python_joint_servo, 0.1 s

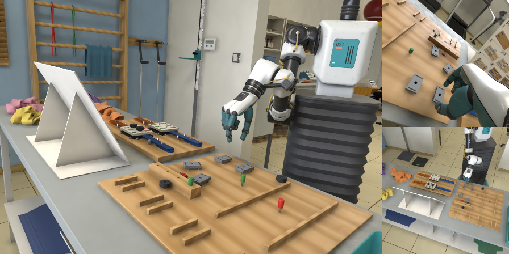R joints 25 3 102 -18 -92 29, 528 -306 92, 0 -1 -100, 82 -57 1, 24, tips 15 20 124, 15 74 125, 6 43 74, -10 40 66, -22 40 59. Torso joints 332. Base. Camera 1344 -165 315, -91 -32 -24, -35 93 7
arm.servo_j([0.432, 0.053, 1.773, -0.306, -1.601, 0.504])
arm.gripper.move(0.024)
arm.move_thumb(0.015, 0.020, 0.124)
arm.move_index(0.015, 0.074, 0.125)
arm.move_middle(0.006, 0.043, 0.074)
arm.move_ring(-0.010, 0.040, 0.066)
arm.move_little(-0.022, 0.040, 0.059)
torso.move(0.332)
base.move(0.000, 0.000, 0.000)

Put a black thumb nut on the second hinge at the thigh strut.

arm.servo_j([0.447, -0.013, 1.754, -0.371, -1.594, 0.495])
arm.move_middle(0.006, 0.044, 0.074)
arm.move_ring(-0.010, 0.041, 0.065)
arm.move_little(-0.021, 0.039, 0.059)
